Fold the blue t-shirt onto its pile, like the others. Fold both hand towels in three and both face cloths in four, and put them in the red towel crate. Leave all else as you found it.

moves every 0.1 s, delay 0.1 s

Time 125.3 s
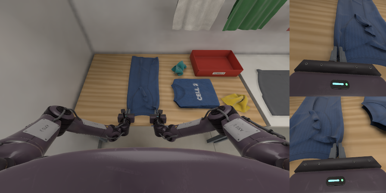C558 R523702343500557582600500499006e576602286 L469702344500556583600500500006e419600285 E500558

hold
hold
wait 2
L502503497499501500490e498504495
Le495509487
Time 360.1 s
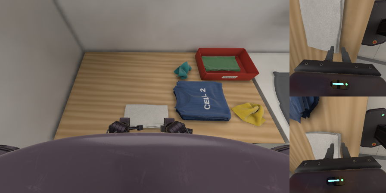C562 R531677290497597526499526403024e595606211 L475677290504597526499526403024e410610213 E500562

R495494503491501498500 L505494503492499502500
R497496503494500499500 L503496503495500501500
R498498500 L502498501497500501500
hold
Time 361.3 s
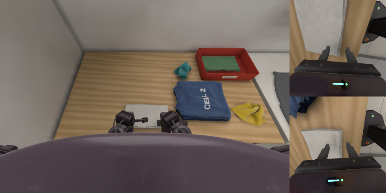C562 R527678293500599513499513401055e581614213 L479678294500599513499513401055e420616220 E500562

R496511502 L504511503
R498511502 L502510502
R499511502500500500500 L501511502
R500511501 L500512502
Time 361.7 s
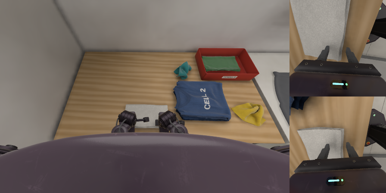C562 R526683295500599513499513401055e579615215 L481683296500599513499513401055e424618221 E500562

R500512501 L500512501
R500511501 L500511500
R500509500 L500508501
R500505500 L500505500
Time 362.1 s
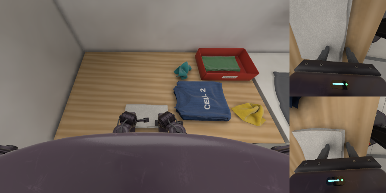C562 R526688296500599513499513401055e577616216 L481688296500599513499513401055e427618220 E500562

R500503499 L500503500
hold
hold
R500503499499500500497 L500502500499500500497
hold
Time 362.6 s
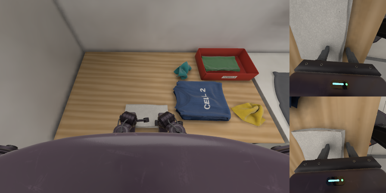C562 R526689296500599513499513401055e577616217 L481689297500599513499513401055e427618220 E500562

hold
hold
L500503498500500500497
R500503499500500500497
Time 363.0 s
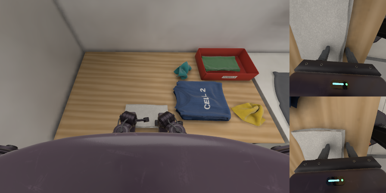C562 R526689296500599513499513401052e577616217 L481689297500599513499513401052e428618220 E500562

L500502498499500500497
R500503498499500500497
L500502497499500500497
R501503498499500499497
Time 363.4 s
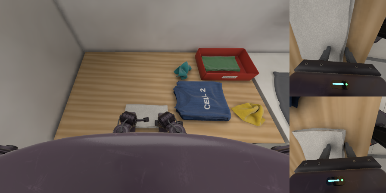C562 R526689296499599514499514401046e577616217 L481689297501599514499514401047e428618220 E500562

L499503497499501500497
R501503497499500500497
L500502497498500500497
R500503496498500500497
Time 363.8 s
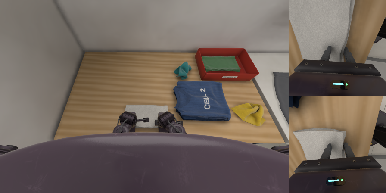C562 R526689296500599514498514401041e577616217 L481689297501599514499514401042e428618220 E500562

L499503497499500500497
R501503496499500499497
L499503497499500501497
R500503496498499500497
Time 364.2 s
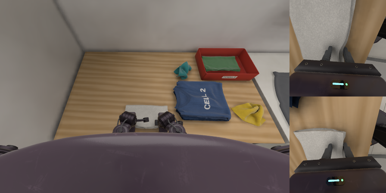C562 R526689296500599514498514401037e578616217 L481689297501599514499514401037e428618219 E500562

R500503497498500500500 L499503497499500500497
R500504496499500500497
L500503496498500500497
R501503496498500499497
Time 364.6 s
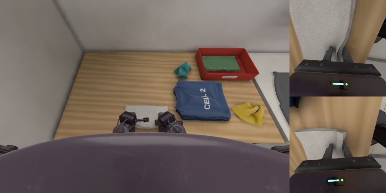C562 R526689296499599514498514401033e577616216 L481689297501599514499514401033e428618219 E500562

L499503497499500501497
R501504497498500500497
L499503497498500500497
R501504496499500499497
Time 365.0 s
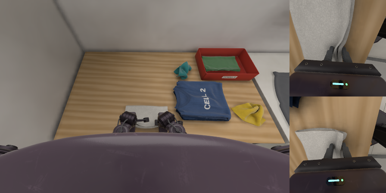C562 R526689296499599514498514401028e577616216 L481688297501599514499514401029e427618220 E500562

L499503496499500500497
R501504496499499500497
L499504497499500501497
R501504496498500499497
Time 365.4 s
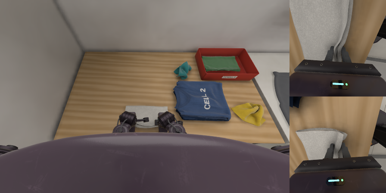C562 R526689296499599514499514401025e577616216 L481688297501599514499514401025e428618219 E500562

L499503497499500500497
R501504496498500500497
R501504497 L499504497498500500497
R501504498 L499503498
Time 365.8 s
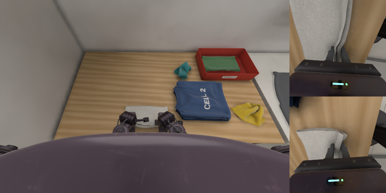C562 R526688296499599514499514401022e577616216 L481688297501599514499514401022e428618219 E500562

R501504499499500499500 L499503499
R501504500 L499503500499500501497
R501503501499500499497 L499503501
R501503502 L499503502499500500497
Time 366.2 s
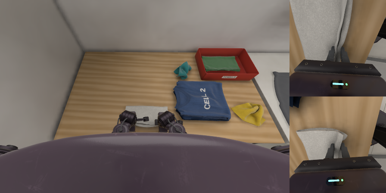C562 R526689297500599514499514401021e577617217 L481688298501599513499513401019e428619220 E500562

R501503502499500500500 L499503502
R501503503 L499503502
R500503503 L499503503
R501503503 L499503504500500501497
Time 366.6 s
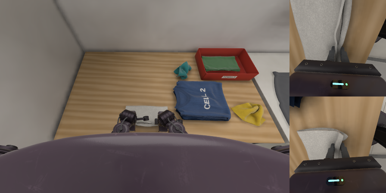C562 R526688298500599513499513401020e576617218 L481688299501599513499513401017e429619221 E500562

R501503503500500500497 L499503504
R501503503 L499503503
R501503502 L499503503
L499503502
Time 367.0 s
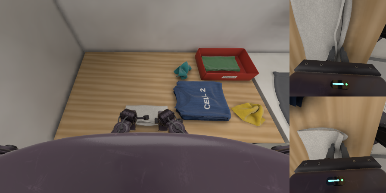C562 R526688299499599513499513401020e575617218 L481688300501599513499513401016e429619222 E500562

R501503501
hold
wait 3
R501503500499500499491 L499503501500500500492
R501503500499500499491 L499503501500500500492
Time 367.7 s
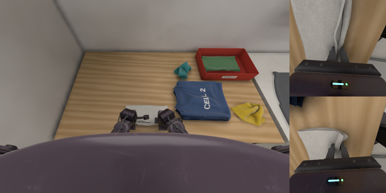C562 R526688300499599513499513401019e575617218 L481688301501599513499513401016e430619222 E500562

R501503500500500500491 L499503501500500500492
hold
hold
R501504500499501500492 L499503500499500501494
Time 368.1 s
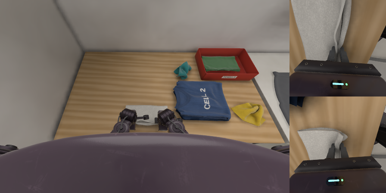C562 R526688300500599513499513401015e575617218 L481688301501599513499513401012e430619222 E500562

R501504500499501500492 L499503500499500501494
R501504500500500499494 L499503500499500500495
R501504500500500499494 L499503500500500500495
R501504500499500500494 L499503500500500500495
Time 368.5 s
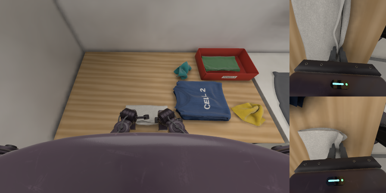C562 R526688300500599513499513401013e575617219 L481688301501599513499513401010e430619222 E500562

hold
hold
R501502501 L499501501
R501498502501500500500 L499497502501500500500
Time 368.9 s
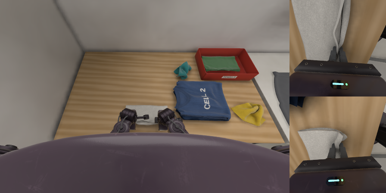C562 R526688300499599513499513401013e574618218 L481688301501599513499513401009e430619222 E500562

R500493505502500500500 L498491505502500500500
R500487507503500500500 L499485508503500500500
R500479510504500501500 L499479510504500500500
R501473513505500501500 L499474512505500499500
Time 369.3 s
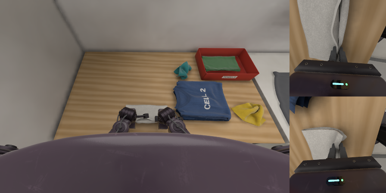C562 R526684301499599515499515401012e575617218 L481684303501599515499515401009e428619222 E500562

R501471514506500501500 L500471514506500499500
R501471516507500501500 L500471516506500499500
R500472518507500501500 L499472518506500499500
R500473519507499501500 L499472519507500499500
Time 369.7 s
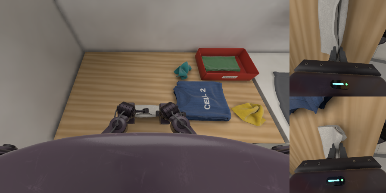C562 R526672308497597524498524403012e577617220 L481672309503597523499523403009e424619226 E500562

R501473520507499500500 L500473519508501499500
R501472520507500500500 L500473520508501499500
R500473521507500501500 L499474521508500499500
R500474521508500501500 L499474522508500499500
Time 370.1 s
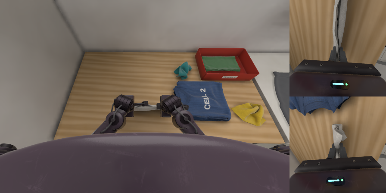C562 R526660317496594534499534406012e579618224 L481660318505594533499533406009e422619231 E500562

R501475522508500501500 L500475522508500499500
R501476522508499500500 L500476522508500500500
R500476522507500500500 L500476523508500500500
R501477523507500500500 L499476524507500500500
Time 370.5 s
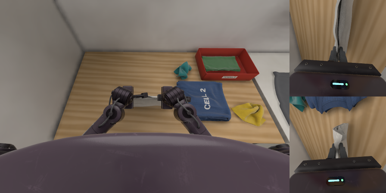C562 R526649327495590544499544410011e579619230 L481649328506590544499544410008e420619238 E500562

R500477524507500500500 L499477524507500500500
R501478524508500500500 L500478524508500500500
R501478525508500500500 L500478525508500500500
R501478525508500500500 L499479525508500500500
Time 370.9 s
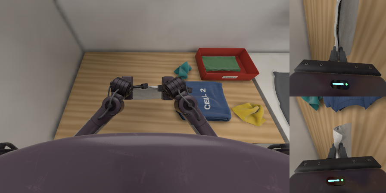C562 R526639338495584553499553415011e578619237 L481639339506585553499553415008e422619245 E500562

R501479526507500500500 L499479526508500500500
R501480527507500500500 L499480527508500500500
R500481526507500499500 L499481526507500500500
R500482525507500499500 L499482525507500500500e510499517
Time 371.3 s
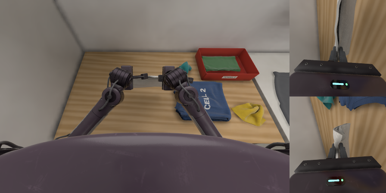C562 R527630350495578562499562421011e576619245 L481630351507578562500562422008e424618252 E500562

R501485521506500500500 L500485521506500500500e509499514
R501488516505500500500 L500489516505499500500e506498511
R501492510504501500500 L499492510
R501495505 L499495506502500501500
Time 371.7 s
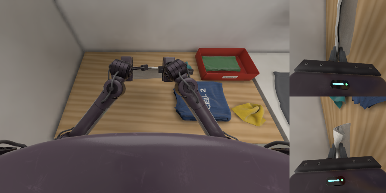C562 R527624360495573568499568427011e576618252 L481623360507573568500568427008e427618257 E500562

R500498502501500500500
R500499500 L499499499501500500500
hold
hold
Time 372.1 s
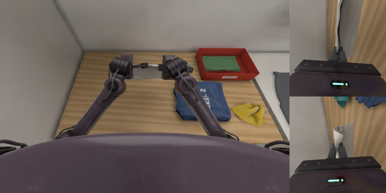C562 R527622362495571570499570428011e577618254 L482622362507572569500569428008e428618258 E500562

L499500499
hold
hold
hold
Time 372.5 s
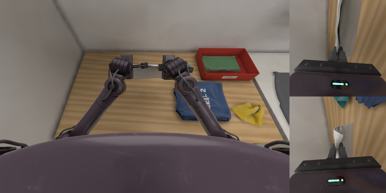C562 R527622362495571570499570428011e576618254 L482622363507572569500569428008e428618258 E500562

hold
hold
hold
hold
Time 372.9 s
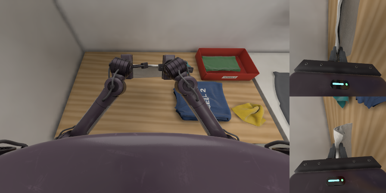C562 R527622362495571570499570428011e576618254 L482622363507572569500569428008e428618258 E500562

hold
hold
hold
hold
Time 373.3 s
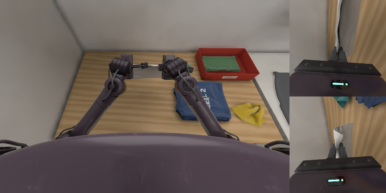C562 R527622362495571570499570428011e576618254 L482622363507572569500569428008e428618258 E500562

hold
hold
hold
hold
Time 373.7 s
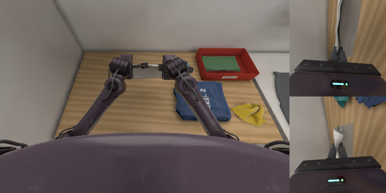C562 R527622362495571570499570428011e576618254 L482622363507572569500569428008e428618258 E500562

hold
hold
hold
hold
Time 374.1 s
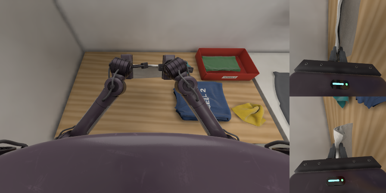C562 R527622362495571570499570428011e576618254 L482622363507572569500569428008e428618258 E500562

hold
hold
hold
hold
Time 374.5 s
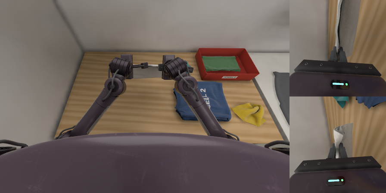C562 R527622362495571570499570428011e576618254 L482622363507572569500569428008e428618258 E500562

hold
hold
hold
hold
hold
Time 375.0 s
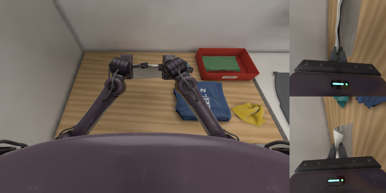C562 R527622362495571570499570428011e576618254 L482622363507572569500569428008e428618258 E500562

hold
B501496500
B502489499
B504482498
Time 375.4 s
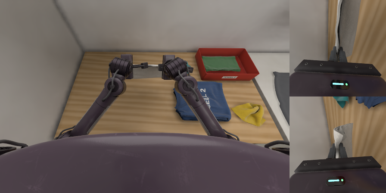C562 R527622362495571570499570428011e577618254 L482622363507572569500569428008e429618258 E500562

B505476497
B506470497
B507464496
B509458496
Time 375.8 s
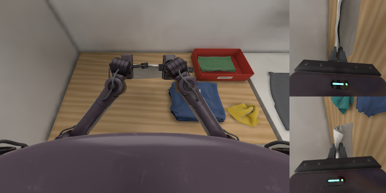C562 R527622362495571570499570428011e577618254 L482623363507572569500569428008e429618259 E500562

B510454495
B510450495
B511446494
B512442494
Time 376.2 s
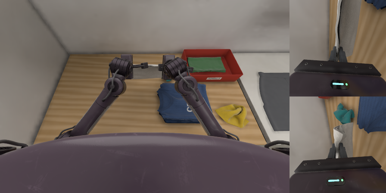C562 R527622362495571570499570428011e577618254 L482623363507572569500569428008e429618258 E500562

B512439494
B512437494
B513436493
B513436493
